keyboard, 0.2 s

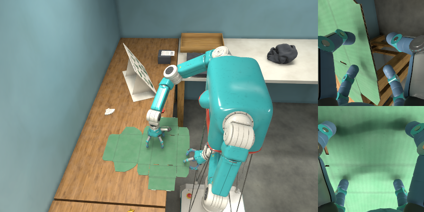R -70 1262 1070, 0 100 0, -76 0 -64, 115, tips 0 -64 123, 64 0 124, 0 64 123, -64 0 123. L 130 1278 926, -64 72 26, 74 49 47, 60, tips 0 36 123, 37 0 123, 0 -37 123, -37 0 123. Base. Camera 2102, -3 67 74, 100 4 0

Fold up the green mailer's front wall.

R> a1 f8 L> a14 r1 w1
